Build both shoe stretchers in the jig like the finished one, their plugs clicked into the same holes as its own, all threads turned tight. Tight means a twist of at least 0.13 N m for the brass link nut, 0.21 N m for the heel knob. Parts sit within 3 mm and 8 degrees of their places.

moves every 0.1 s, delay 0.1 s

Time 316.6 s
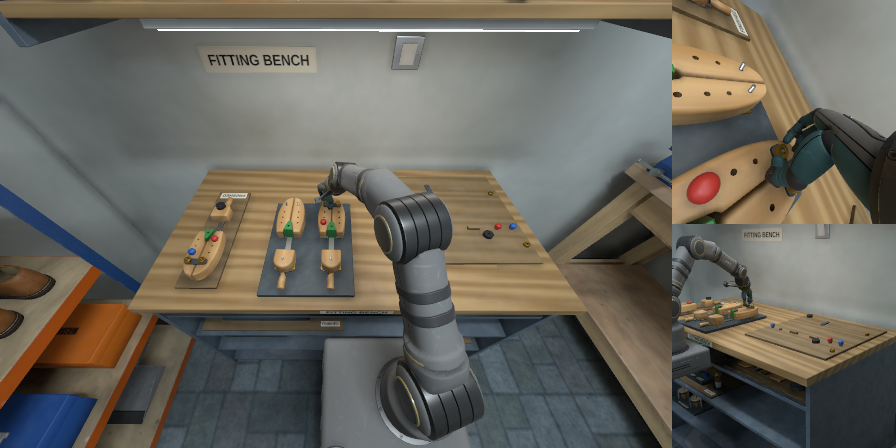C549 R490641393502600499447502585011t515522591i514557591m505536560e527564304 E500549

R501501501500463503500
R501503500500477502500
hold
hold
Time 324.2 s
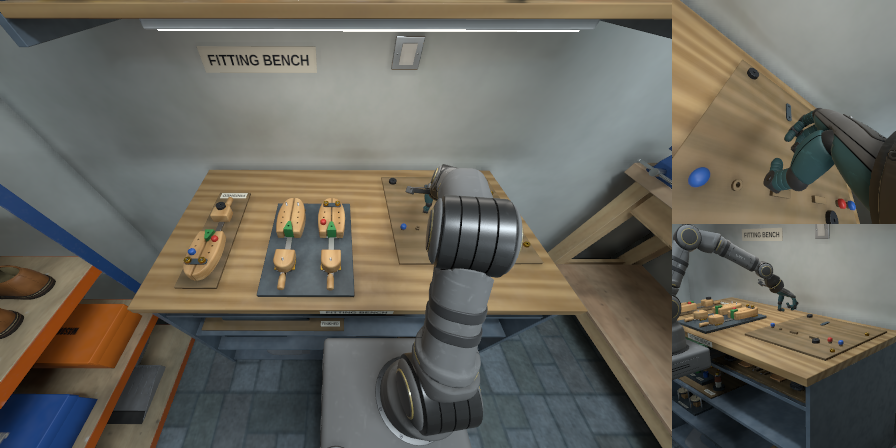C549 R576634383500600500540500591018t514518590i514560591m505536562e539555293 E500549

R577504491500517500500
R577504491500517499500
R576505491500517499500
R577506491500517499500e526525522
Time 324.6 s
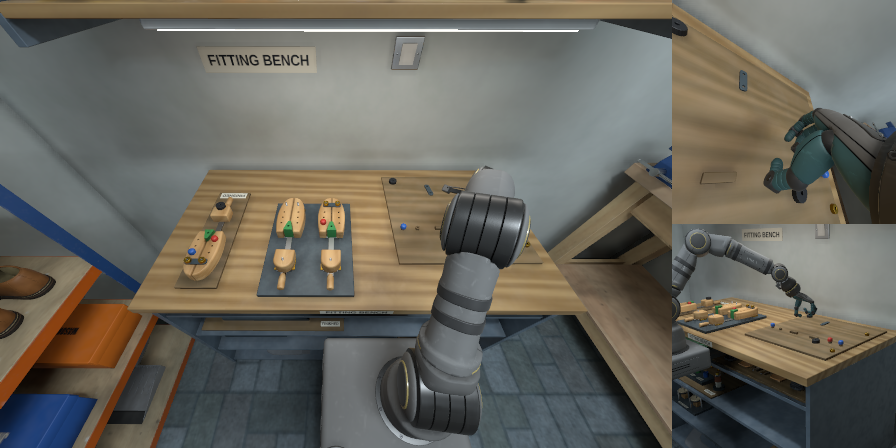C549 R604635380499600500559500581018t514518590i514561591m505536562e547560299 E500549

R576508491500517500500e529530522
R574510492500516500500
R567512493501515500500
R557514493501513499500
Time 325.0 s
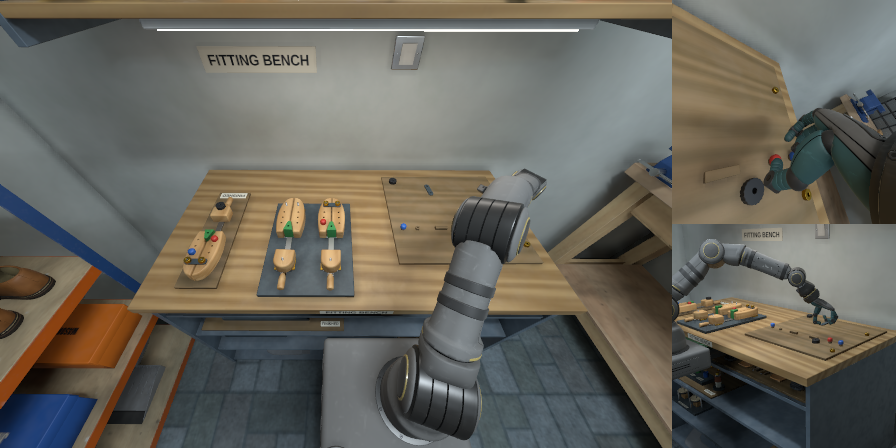C549 R632638377499600499574501567018t514518590i514561591m505536562e558570307 E500549

R540514495501509499500
R524513498500505499500
R510508499
R503504500
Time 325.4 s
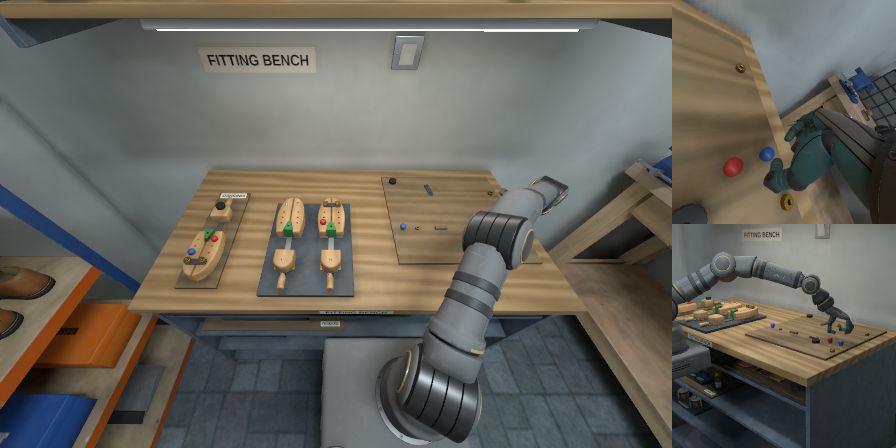C549 R648643375499600500582500557018t514518590i514561591m505536562e568581310 E500549

hold
hold
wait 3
R499499500
hold
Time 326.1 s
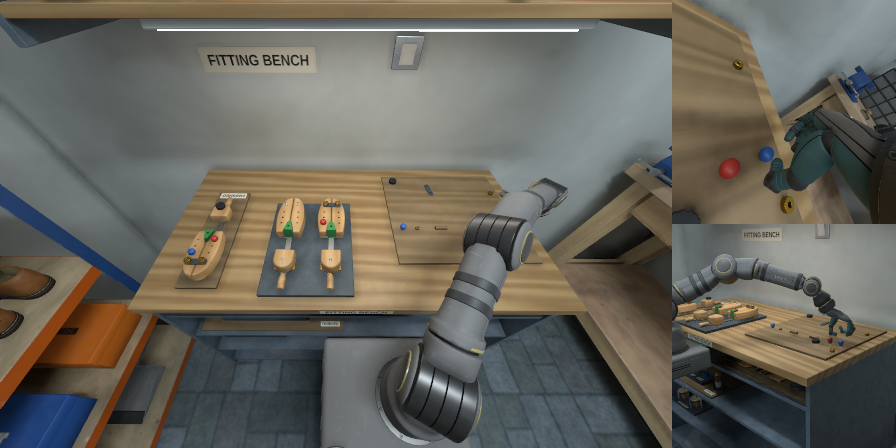C549 R649644375500600500583500556018t514518590i514561591m505536562e568582310 E500549

hold
hold
R500504501
R500510502
R500515502
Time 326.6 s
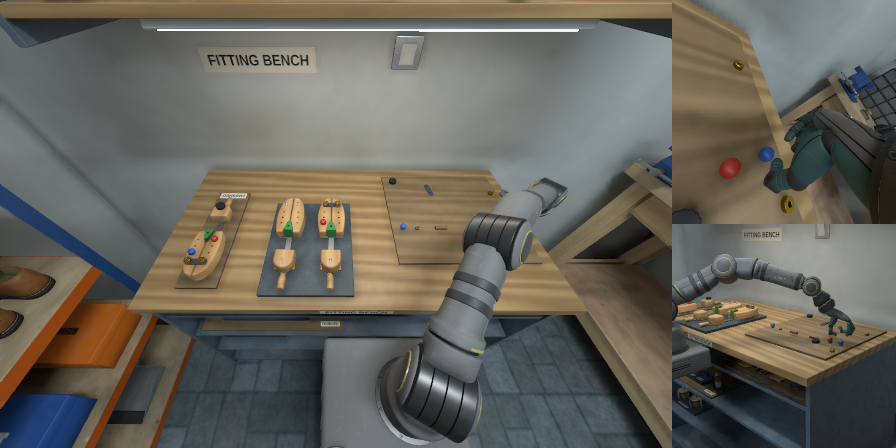C549 R649644375500600500583500556018t514518590i514561591m505536562e568582310 E500549

R500516502
R500512501
R500509501
R500505500
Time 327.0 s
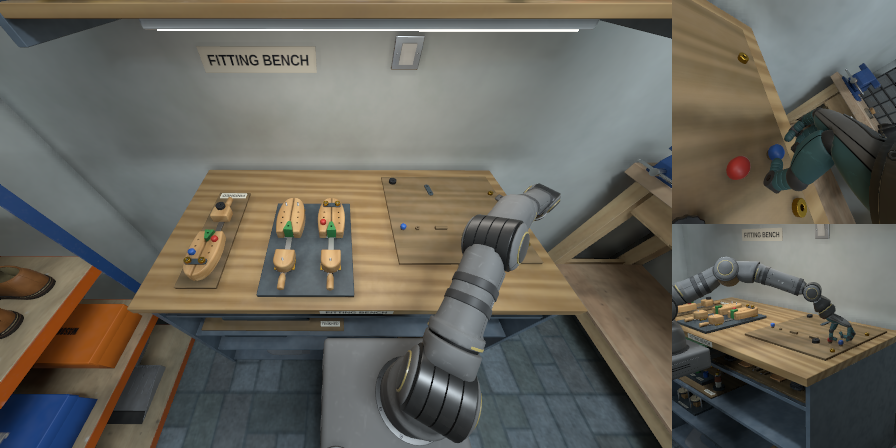C549 R649650375500600500583500556018t514518590i514561591m505536562e569584311 E500549

hold
hold
hold
Rt501504500i501495500
hold
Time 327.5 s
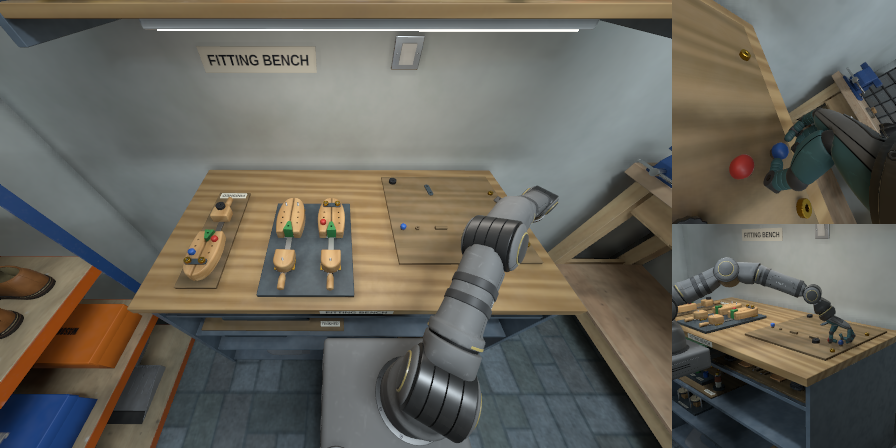C549 R649651375500600500583500556017t514518590i514560591m505536562e569585311 E500549

Rt501504500i501495500
Ri500495500
Rt500502500i500495500
Rt500502500i500495500
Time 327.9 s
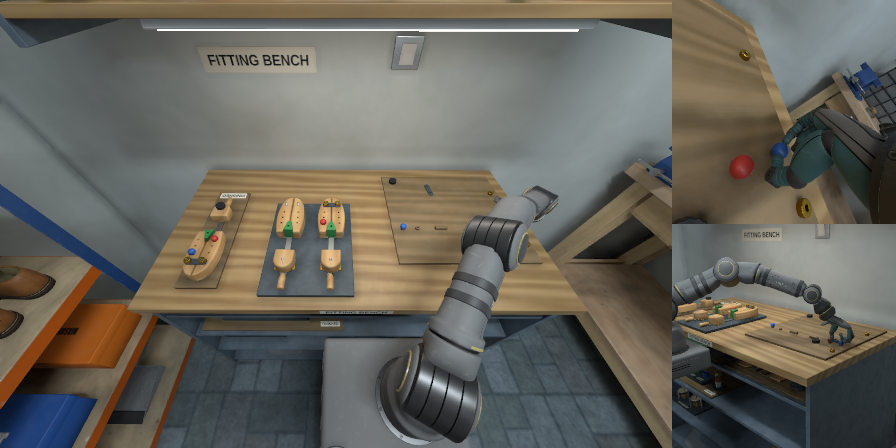C549 R649651375500600500583500556010t515523590i515554591m505536562e569585311 E500549

Rt500499500i500499500
Rt500502499i500498498m500500499
Rt500505498i501496497m500500497
Rt500506498i501494497
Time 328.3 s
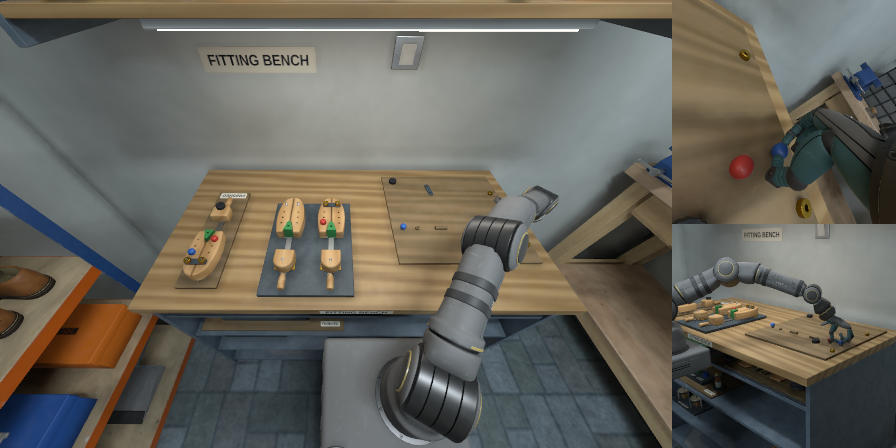C549 R649651375500600500583500556009t514523590i515552591m505536562e569585311 E500549

R500499500i501495498m500500497
R500496500t500506498i501493498m500500497
R500492500
R500486500m500500497
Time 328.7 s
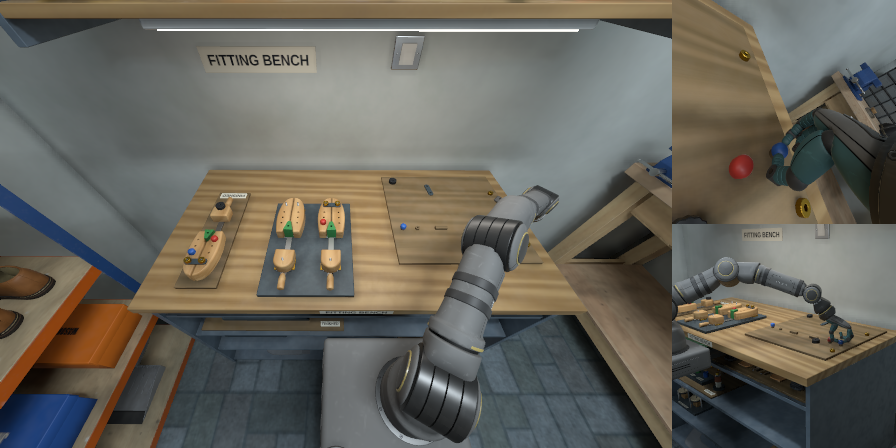C549 R649650375500600500583500556007t514524590i515552592m505536558e569585311 E500549

R492482501500497500500
R480478502500491500500
R462476503500483500500t501506497m500500498
R445477503500476500500
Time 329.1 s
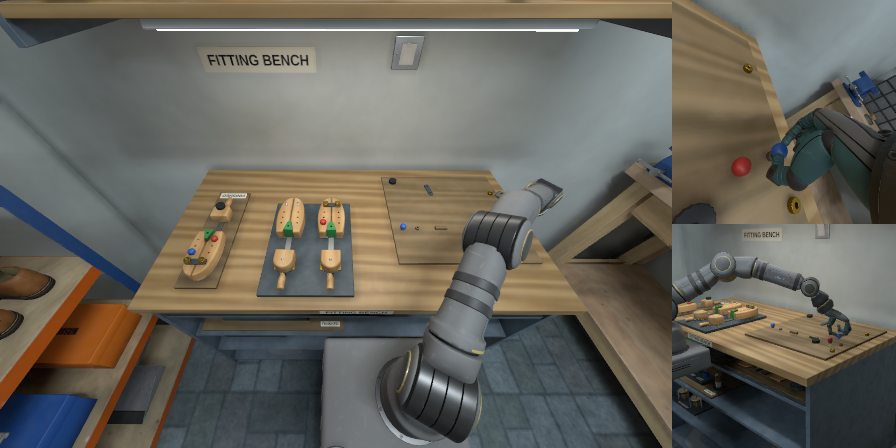C549 R645644376500600500579500562007t514524591i515552592m505536555e567580310 E500549

R431481504500470500500
R424485504500467500500m500501499
R423488505500466501500
R422490505499465501500
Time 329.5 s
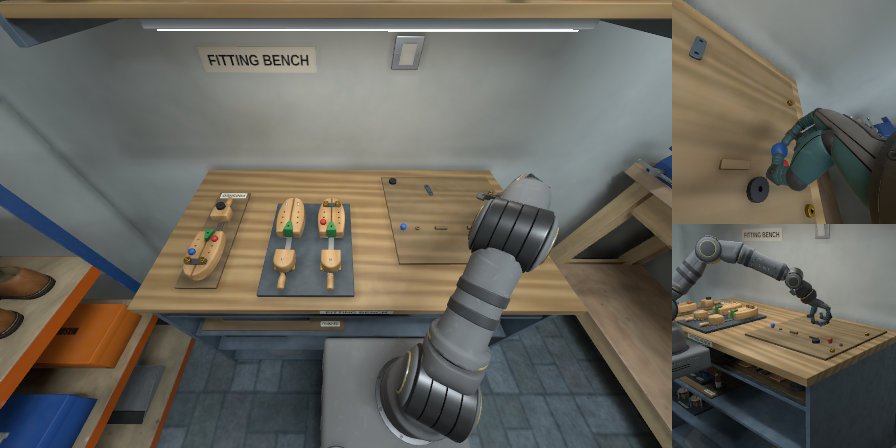C549 R620637377501600501551499586008t515524591i515552592m505537554e560565300 E500549

R422492505499465501500
R422494505499465500500
R422495505500465501500
R422496505500465501500
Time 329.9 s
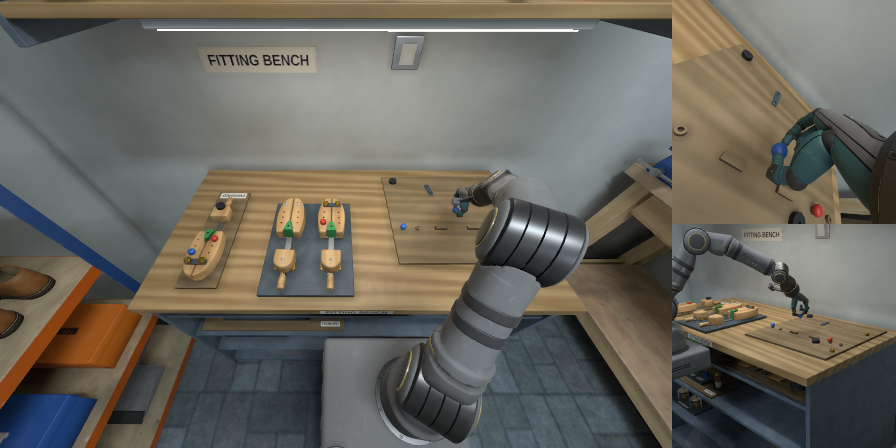C549 R592634379501600500510500600008t515524591i515552592m505537553e556557292 E500549

R422497505500465501500
R421498506500465501500
R421499506499465501500
R422500505499465501500
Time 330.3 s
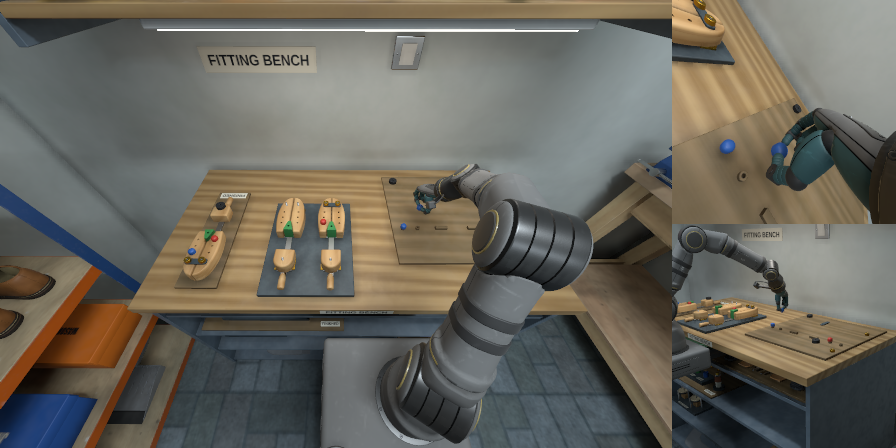C549 R563633381501600500466500594008t515524591i515552592m505537553e553555289 E500549

R423501505500466500500e490505514
R422502505500466501500
R422502505500466501500
R423504505500466501500
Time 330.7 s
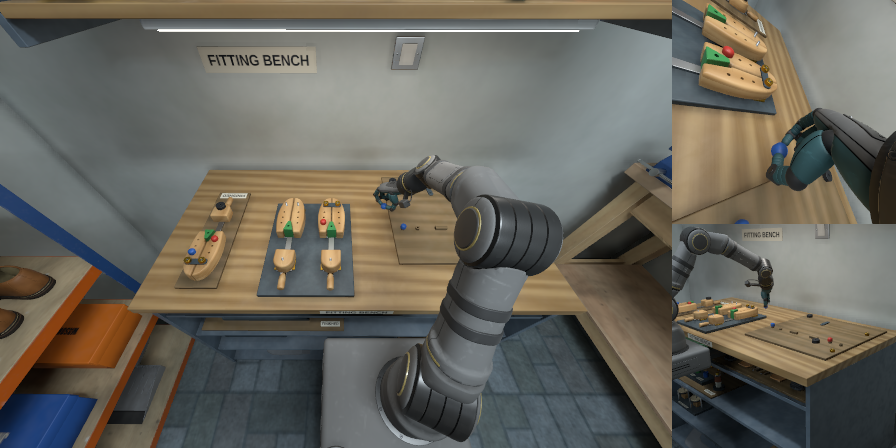C549 R534634383501600500429500571008t515524591i515552592m505537553e550556294 E500549

R428505505500468500500
R434507504500471500500
R448508503500477500500
R465509502500484501500
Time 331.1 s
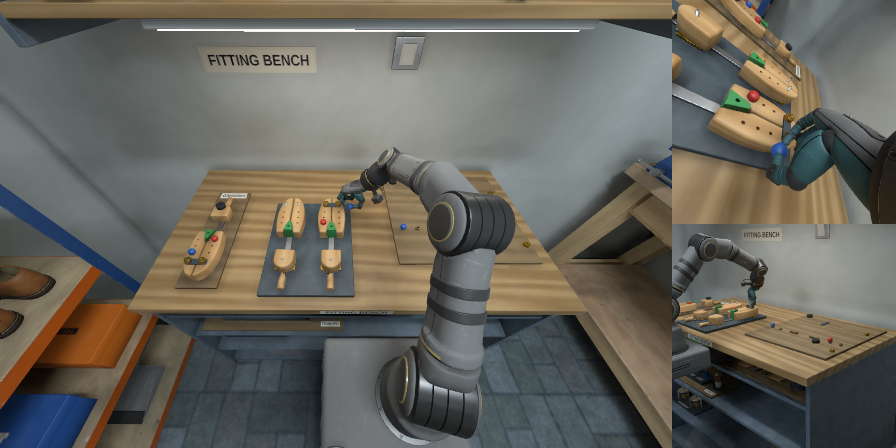C549 R508636385501600500407501538008t515524591i515552592m505537553e545563303 E500549

R482507502500491501500
R493504501
hold
hold
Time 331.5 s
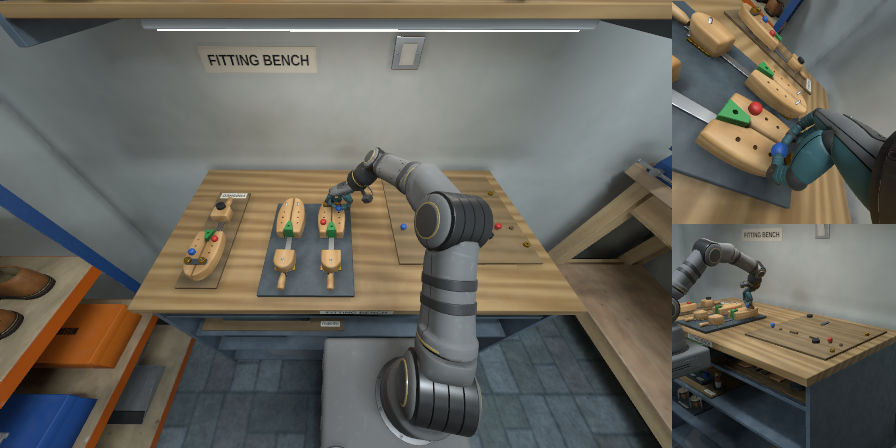C549 R501638385500600500404500527008t515524591i515552592m505537553e543567308 E500549

R501499500
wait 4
R502499500
hold
hold
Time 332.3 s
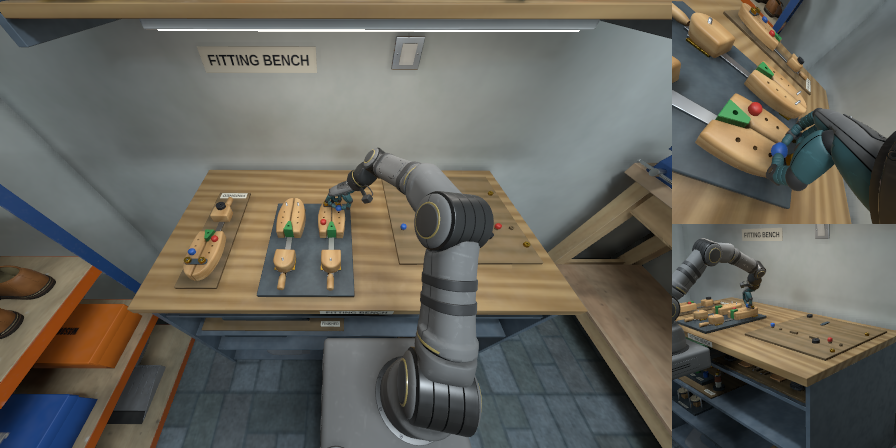C549 R501638385500600500404500527008t515524591i515552592m505537553e543567308 E500549

hold
R500503500
R499506501
R499507501
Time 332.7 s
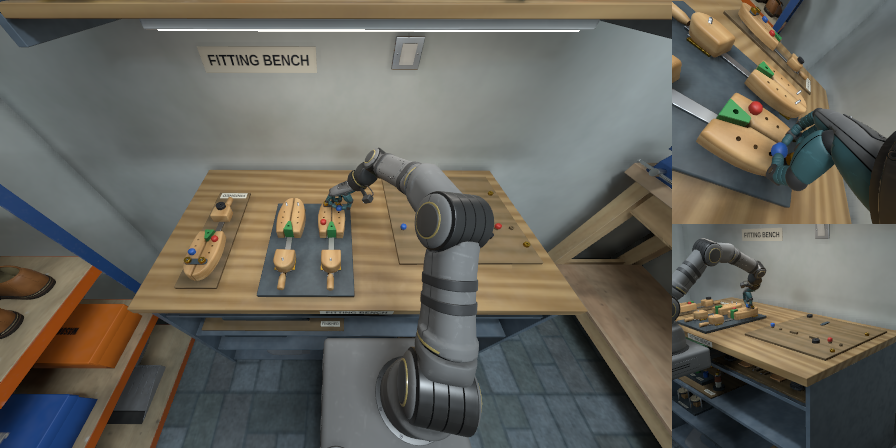C549 R501639385500600500404500527008t515524591i515552592m505537553e543567308 E500549

R500505501
hold
R501502499
hold
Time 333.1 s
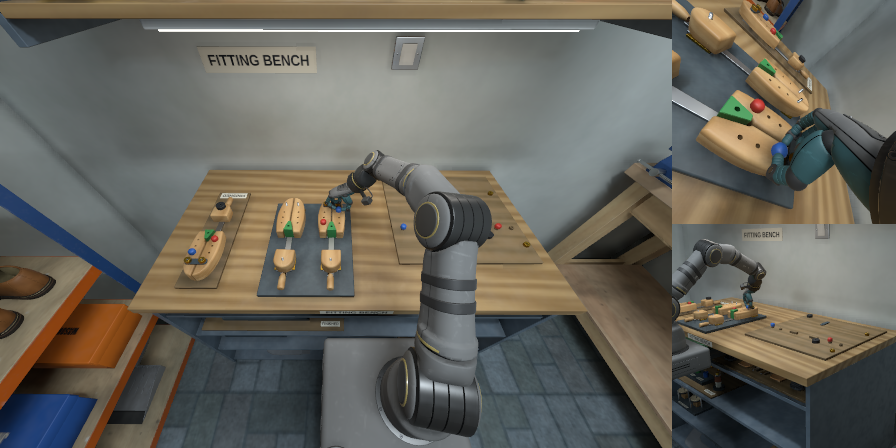C549 R501640386500600500404500527008t515524591i515552592m505537553e543568309 E500549

R501500500
R501500501
R500500502
hold
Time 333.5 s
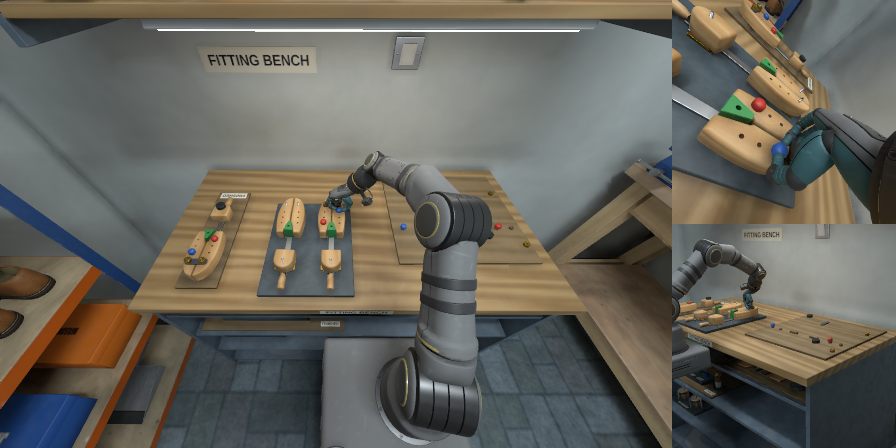C549 R501641386500600500404500527008t515524591i515552592m505537553e543568309 E500549

R499500500
R500501499
hold
hold
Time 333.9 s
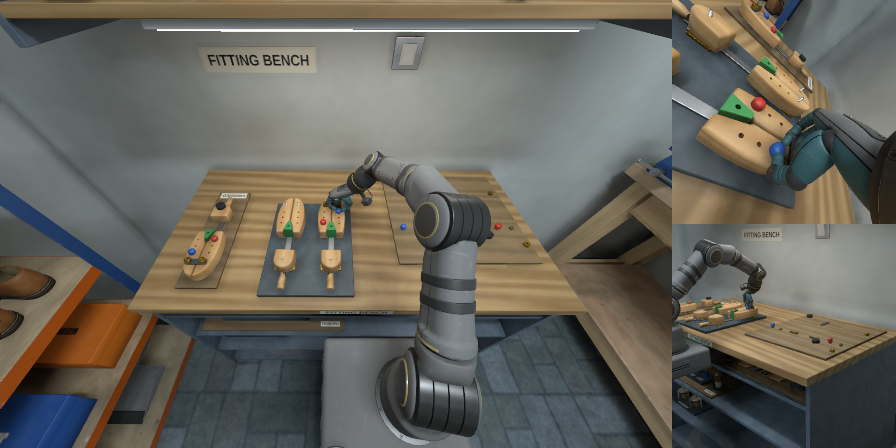C549 R501641386500600500404500527007t515524591i515551592m505537553e543569309 E500549

hold
hold
Rt500511495i502488493
Rt501519490i504482488
R500501500t502521488i505480486
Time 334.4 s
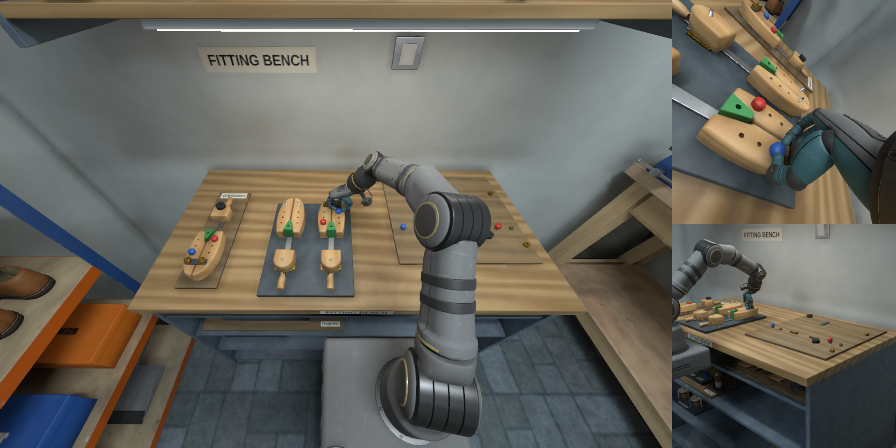C549 R501641386500600500404500527007t515524591i515551592m505537553e543569309 E500549

R501502500t503523487i505479485
R501503500t503523486
R501504500
R501505500
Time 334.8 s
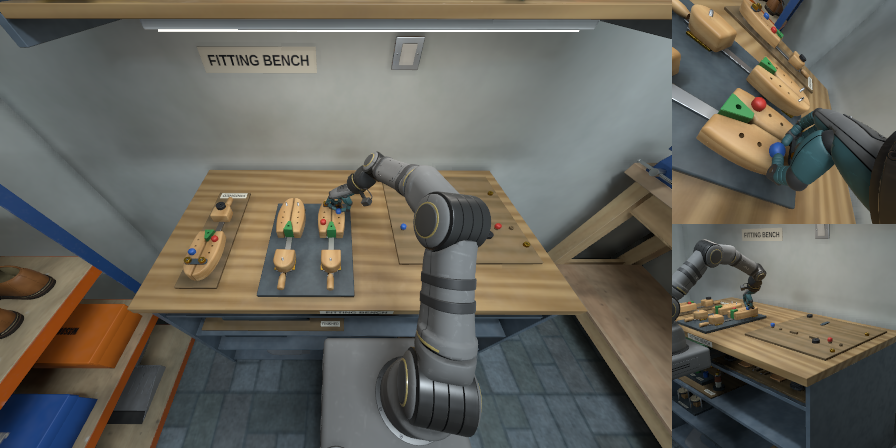C549 R501641386500600500404500527007t514524591i515551592m505537553e543569310 E500549

R500507500
R500509500
R501510500
R501511500
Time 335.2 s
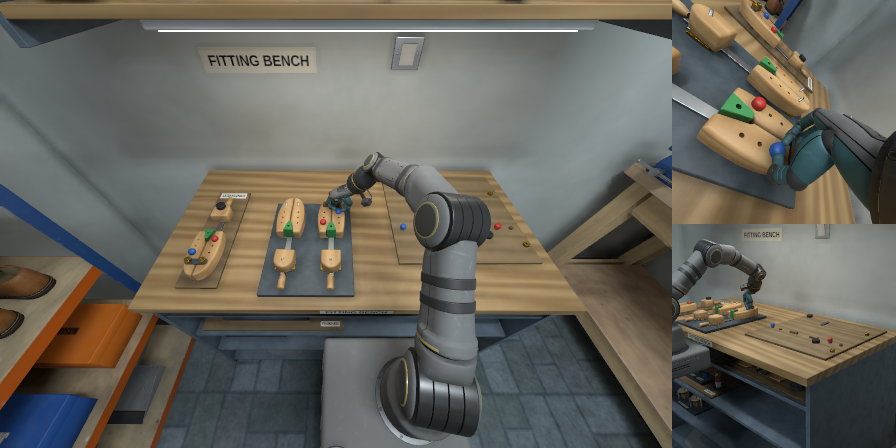C549 R501641386500600501404500527007t515525591i515551592m505537553e543569310 E500549

R500512499
R500513499
R500514500
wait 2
R500509500t502521489i504479488m500500499
R500505499t502517492i504482491
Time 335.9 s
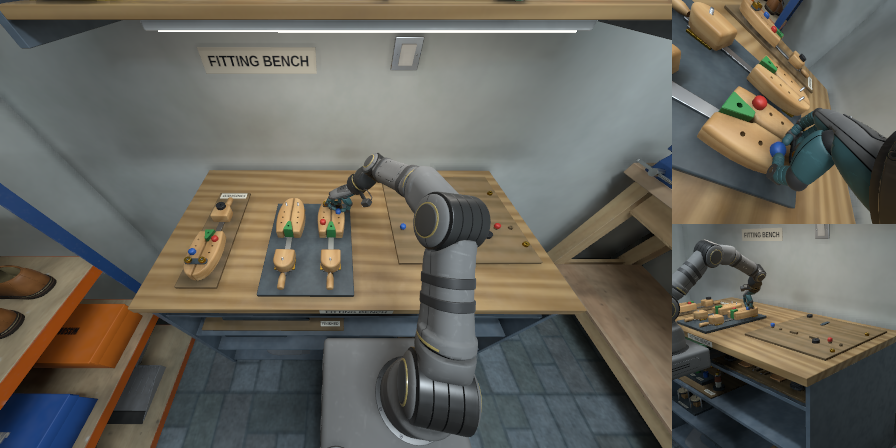C549 R501642386500600501404499527007t515525590i515552591m505537553e543569311 E500549

R500502499t501515493i503484492
R500500500t501513494i503486493
R500498500t501512495i502487494
Rt501511495i502488494
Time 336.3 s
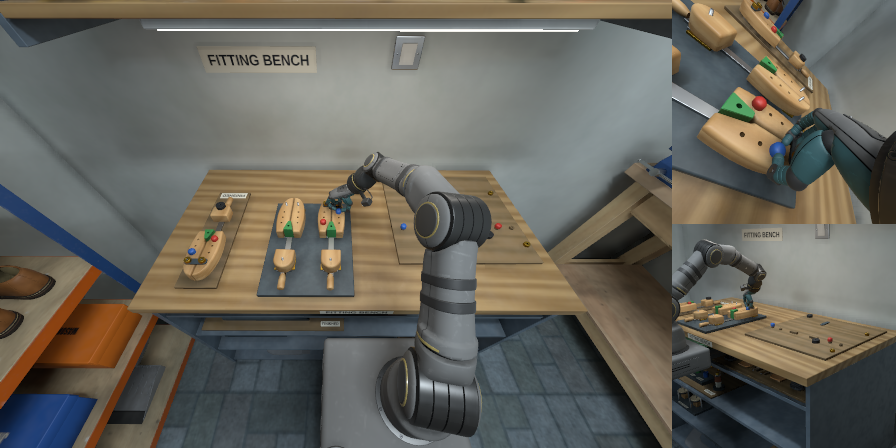C549 R501641386500600500404500527007t515525591i515551592m505537552e543569309 E500549

R500498499t501510495i502489495
R501498499i502490495
hold
Ri502491495
hold
R501499499t501509495
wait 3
Rt500508496i501492496
Rt500503499i500497499
R501498499t500499500i500501500
hold
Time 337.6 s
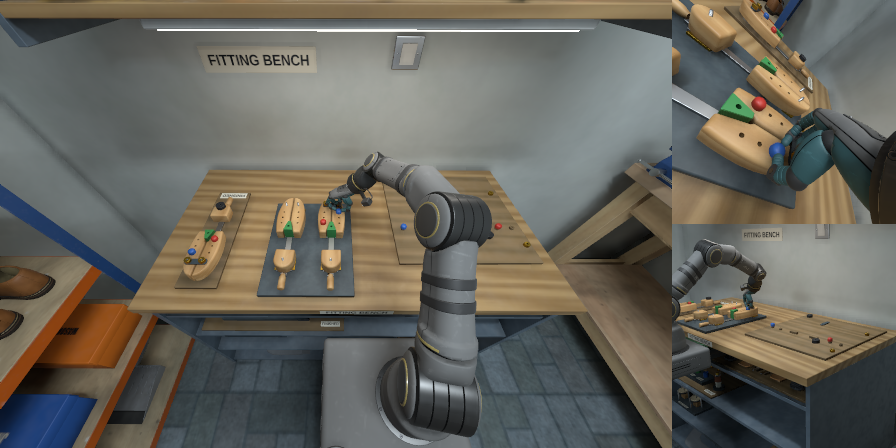C549 R501641385500600500404500527007t514524591i515551593m505537552e543568309 E500549

R501498500t500498500i500502500
Rt500497500i500503500
Rt500495500i500506500m500500502
Rt499494500i499508499m500500505
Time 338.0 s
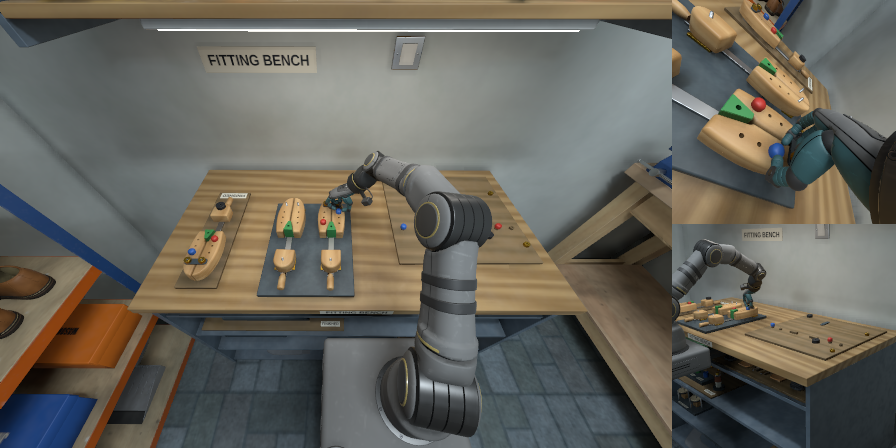C549 R501641386500600500404500527011t514522591i515554593m505537552e543568309 E500549

Rt499497499m500498506
Rm500499506
Rm500500505
hold
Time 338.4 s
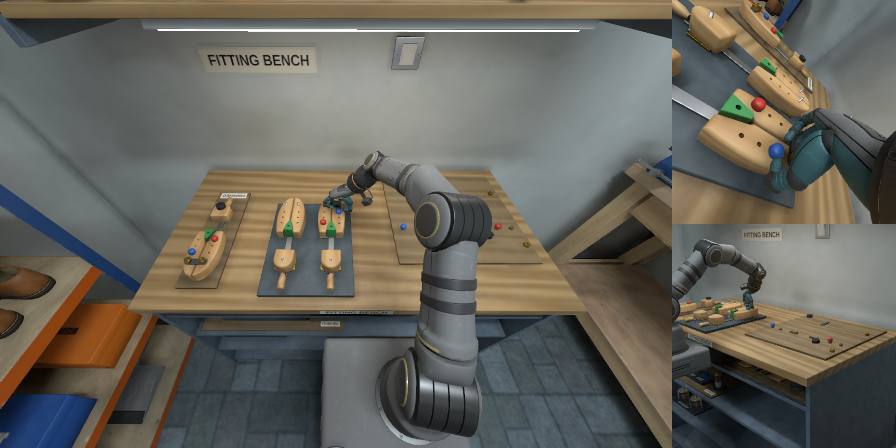C549 R501641386500600500404500527018t514518590i514561592m505536559e543568309 E500549

R500499500
R500496500m500500501
R501493500
R505490500500502500500
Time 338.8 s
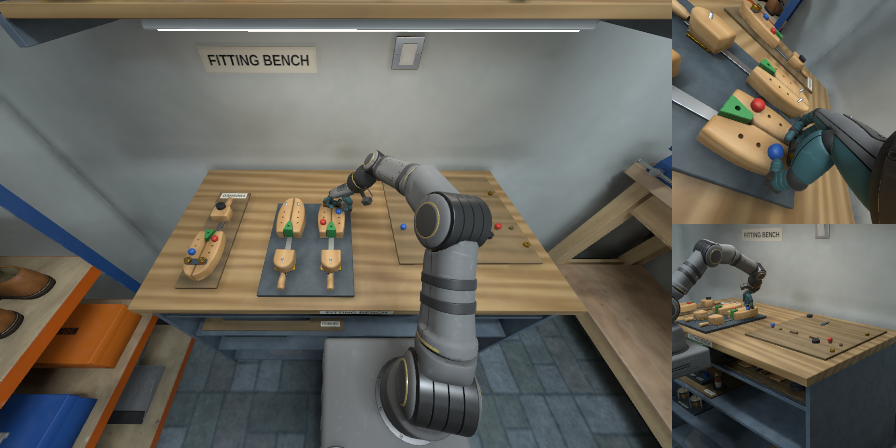C549 R501640386500600500404500527018t513518590i514561592m505537562e543568309 E500549

R512489499500505500500
R525489498500511500500
R540490497500517500500
R557493496500523500500
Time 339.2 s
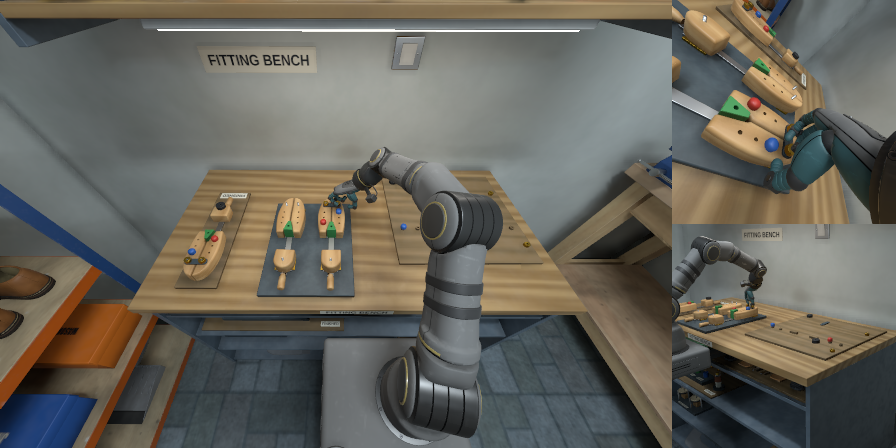C549 R507636385500600500406500535018t513518590i514561592m505536562e544565306 E500549

R568494495500529500500
R575496495500532500500
R576497494500533500500
R577498494499532500500
